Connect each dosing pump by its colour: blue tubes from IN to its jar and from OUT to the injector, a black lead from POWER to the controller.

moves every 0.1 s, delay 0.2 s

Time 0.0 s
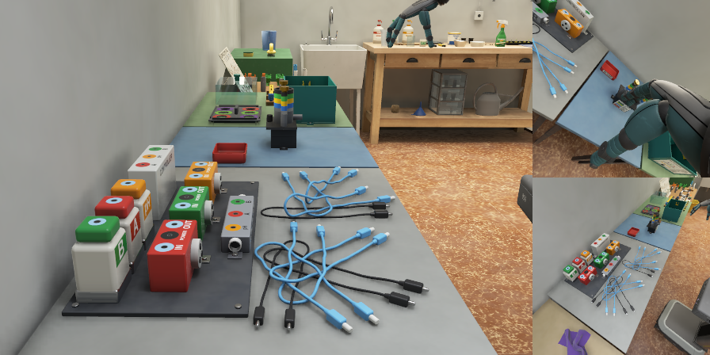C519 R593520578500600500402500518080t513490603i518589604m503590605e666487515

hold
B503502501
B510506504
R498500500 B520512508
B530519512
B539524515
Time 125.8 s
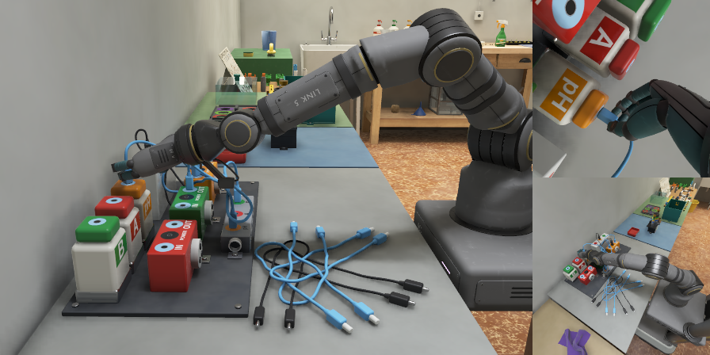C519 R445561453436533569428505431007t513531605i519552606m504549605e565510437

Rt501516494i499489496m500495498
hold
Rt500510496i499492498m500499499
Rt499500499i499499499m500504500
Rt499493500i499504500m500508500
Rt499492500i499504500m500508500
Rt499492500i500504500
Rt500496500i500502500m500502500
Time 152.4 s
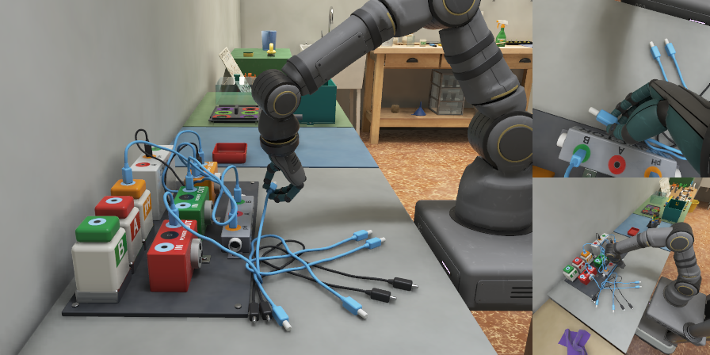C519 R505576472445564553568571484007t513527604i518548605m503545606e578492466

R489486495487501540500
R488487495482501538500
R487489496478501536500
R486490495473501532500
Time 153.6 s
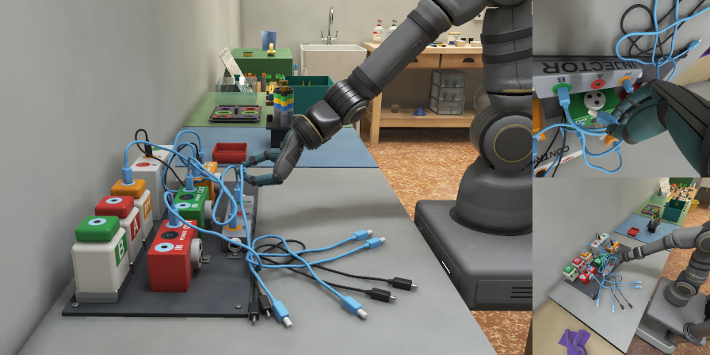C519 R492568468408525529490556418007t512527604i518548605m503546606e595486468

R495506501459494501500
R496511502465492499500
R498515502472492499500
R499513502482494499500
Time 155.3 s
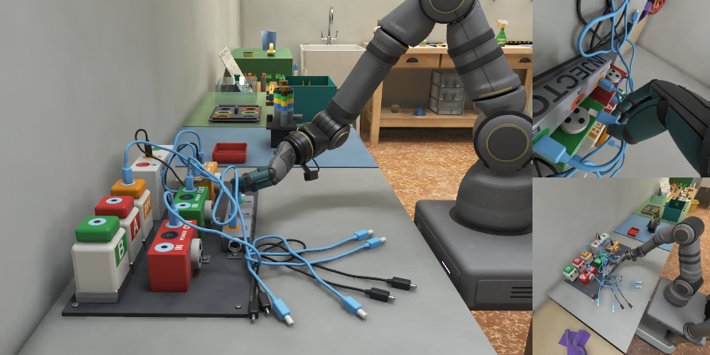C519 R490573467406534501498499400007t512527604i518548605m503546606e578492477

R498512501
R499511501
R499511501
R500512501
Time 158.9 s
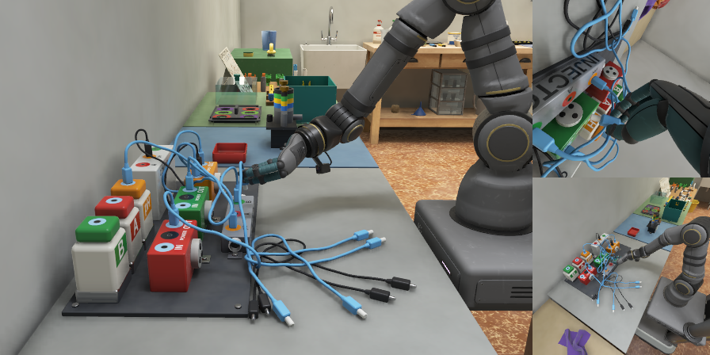C519 R495568467406532516488513402010t513526605i519548605m502550608e590487472

R514498500540508487500t501516495i499491497m501489495
R514500500538507484500t502517495i498490497m502488495
R512501501531505483500
R510502501523504484500i498490496
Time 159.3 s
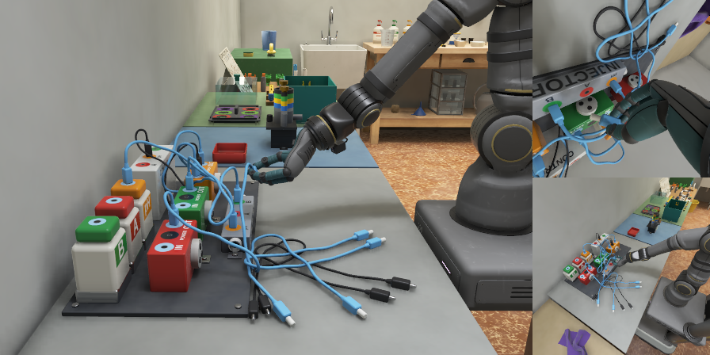C519 R499567468412530538483554418009t513527605i519548605m502550608e602485466

R508502501517503485500t501515495i499491496m501489495
R507502501514503486500t501513496i500492497
R507503501514503481500
R509505501516504474500
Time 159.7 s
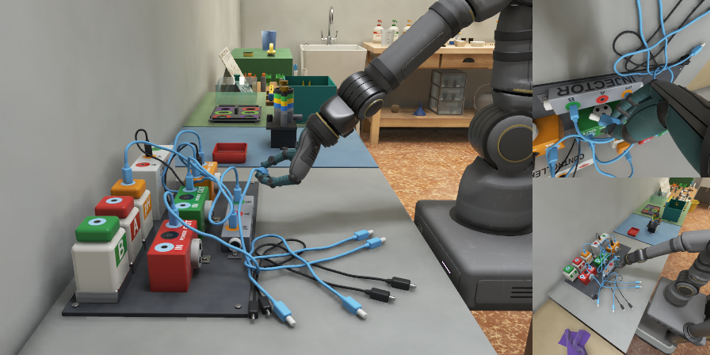C519 R503568468419533549490574433010t513526605i518547605m503550608e604485466

R509506502515504466500
R510507501512504461500t500514496
R509508501506503457500t500516495i498491497
R508509500501502455500t500517494i498490496m500489495
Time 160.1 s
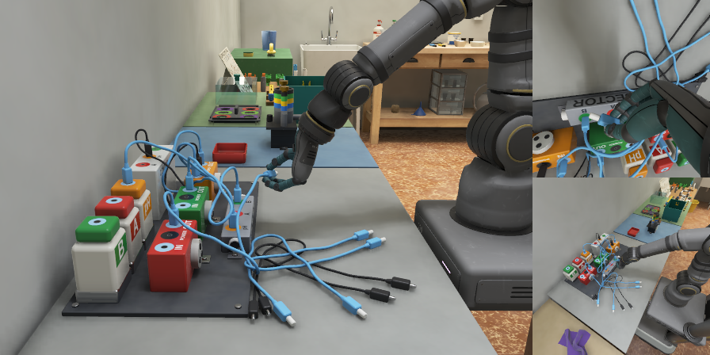C519 R506570469434547559512583446009t514526605i519547605m503549608e598485465

R507510500495502455500t500516495i499491496m500490495
R505510501491501455500t501517495i499490496m501489495
R503511502486502457500e439529500
R501511503483503458500t500514496i499492497m501491496
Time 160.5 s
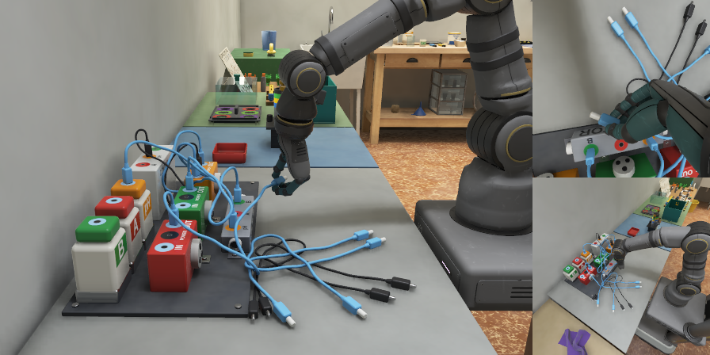C519 R509574469464572559547569445009t514526605i518547605m502548607e582490463

R500511504480502460500t500515495i499491497
R499511504478500462500t500517494i499490496m501490495
R499514505477497467500t500518494i499489496
R500518504479495474500m502490495
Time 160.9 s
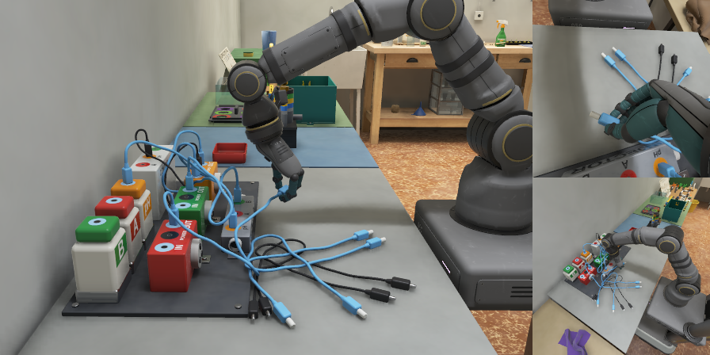C519 R510578469501590543568531434009t514526605i518548606m502548607e563502465

R500522503485495483500
R501524502t500515496i499491497m501491496
R501525501t499513496i499492497
R500524501
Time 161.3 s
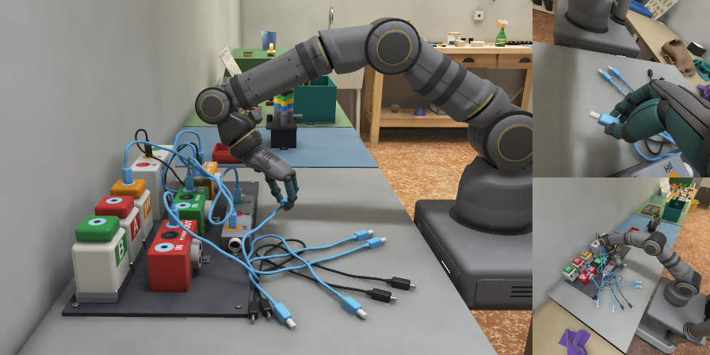C519 R511584470521594527575502434009t514526605i519547606m503548608e552514469

R500522500t499514496
R500519500
R500514500
hold
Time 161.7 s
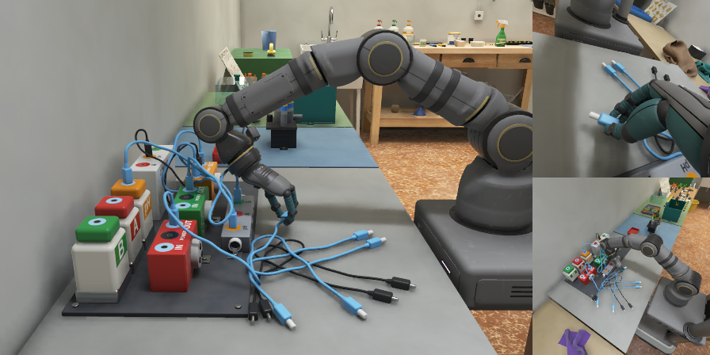C519 R511591470522594526576500435009t514526605i519547606m503548608e550517470

hold
hold
hold
hold
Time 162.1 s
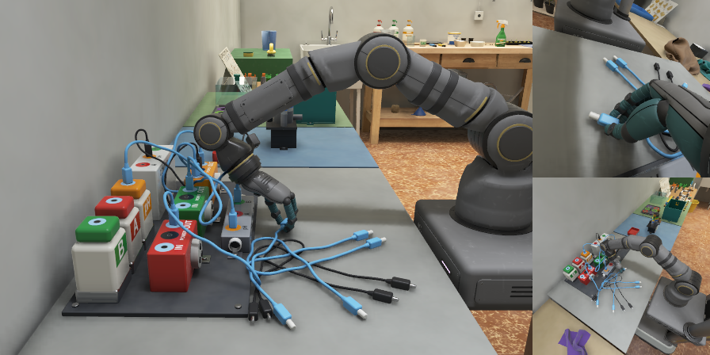C519 R511593470522594526576500435009t514526605i519547606m503548608e550518470

Rt499511497i499495498m500494497
Rt499503498i500504499m500502497
Rt499495499i500511500m500512499
Rt499493499i500512500m500513499
Rt499491500i499511500m501511499
Rt499495500i499505500m500504499
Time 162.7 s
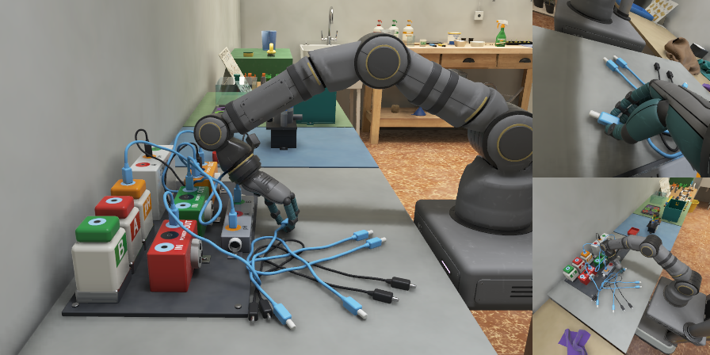C519 R511593470522594526576500435016t514525604i519553605m503554606e550518470

hold
Rm500499500
Ri500499500
hold
hold
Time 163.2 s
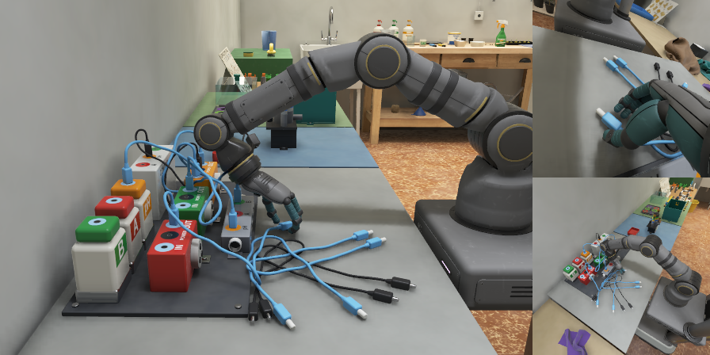C519 R511593470522594526576501435030t512518604i518560605m503560605e550518470

R499499500499506500500
R497499499498512501500
R495499499498517501500
R495499499497519502500
R496499499498514501500
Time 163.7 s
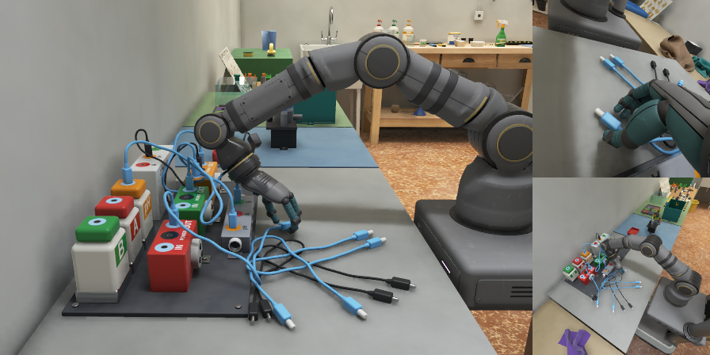C519 R510593469524594523569500428029t512518604i518560605m503560605e550518471

R498499500499509501500
R499501500
R500504500
hold
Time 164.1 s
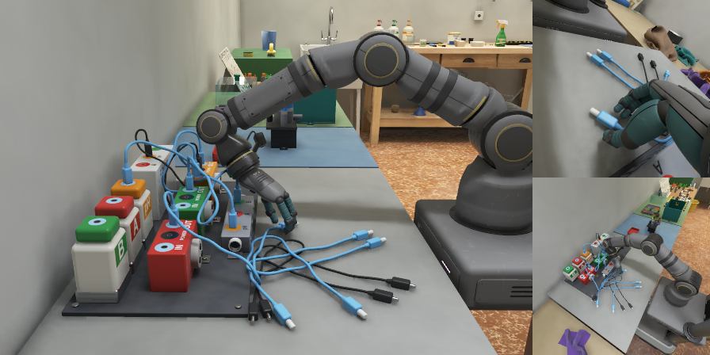C519 R509593469525595519560500420029t512518604i518560605m503560605e551518473

hold
hold
hold
hold
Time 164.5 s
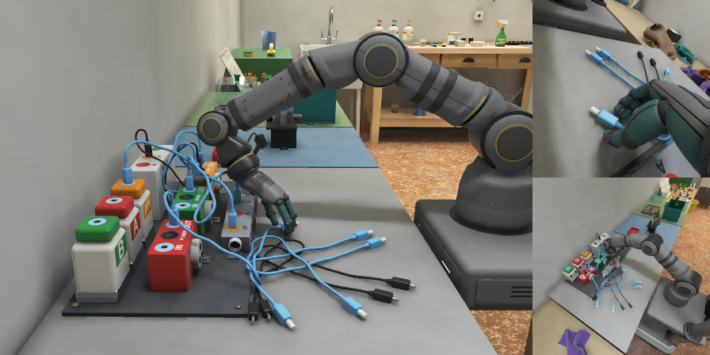C519 R510594469525595518559500420029t512518604i518560605m503560605e550518473

Rt500502500i500497500m500497500
Rt500504500i500495500m500495500
Rt500504500i500495500m500495500
Rt500504500i500495500m500495500
Rt500504500i500495500m500495500
Ri500495500m500495500
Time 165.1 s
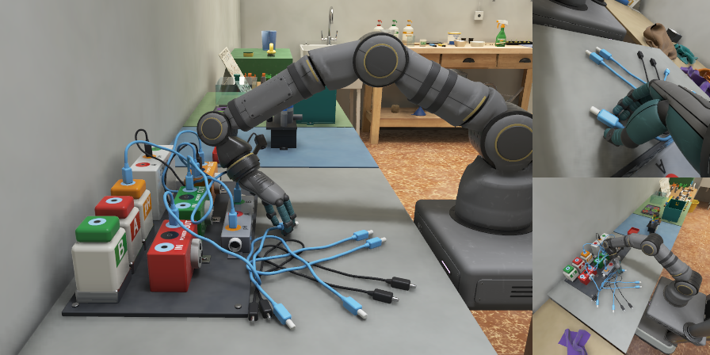C519 R510594469525595518559500420020t513522604i518555605m503555605e550518473

Rt500504500i500495500m500495500
Rt500504500i500494500m500495500
Rt500504500i500494500m500495500
Rt500499500i500500499m500495500
